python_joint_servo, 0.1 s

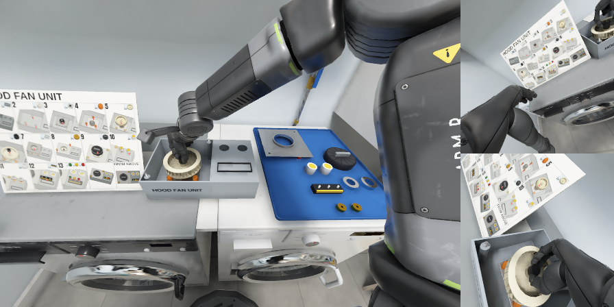R joints 148 5 -146 103 101 -24 68, 531 -18 91, -1 0 -100, 95 32 -1, 18, tips 14 30 124, 24 62 126, 6 64 126, -10 43 56, -22 42 51. L joints 125 100 -75 124 97 -92 20, 331 423 203, 0 0 -100, -100 9 0, 96, tips 15 12 123, 21 -106 124, 4 -106 125, -13 -107 122, -28 -104 102. Torso joints 203. Base. Head -20 35. Camera 141 -27 444, 69 -28 -67, -34 -94 5
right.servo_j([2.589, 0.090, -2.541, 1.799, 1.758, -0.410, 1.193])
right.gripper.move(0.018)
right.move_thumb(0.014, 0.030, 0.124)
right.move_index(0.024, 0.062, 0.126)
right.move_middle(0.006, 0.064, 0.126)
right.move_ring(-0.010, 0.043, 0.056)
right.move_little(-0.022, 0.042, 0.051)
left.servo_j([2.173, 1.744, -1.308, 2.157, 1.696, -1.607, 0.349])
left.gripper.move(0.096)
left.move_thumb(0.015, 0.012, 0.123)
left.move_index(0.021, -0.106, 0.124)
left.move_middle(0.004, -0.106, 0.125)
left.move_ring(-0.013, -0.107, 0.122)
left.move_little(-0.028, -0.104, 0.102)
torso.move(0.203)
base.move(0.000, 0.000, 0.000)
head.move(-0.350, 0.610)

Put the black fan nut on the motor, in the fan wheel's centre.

right.servo_j([2.572, 0.003, -2.472, 1.772, 1.682, -0.725, 1.701])
right.gripper.move(0.003)
right.move_thumb(0.017, 0.048, 0.119)
right.move_index(0.022, 0.052, 0.123)
right.move_middle(0.006, 0.056, 0.123)
right.move_ring(-0.011, 0.043, 0.055)
right.move_little(-0.022, 0.042, 0.050)
left.servo_j([2.173, 1.742, -1.307, 2.159, 1.695, -1.607, 0.352])
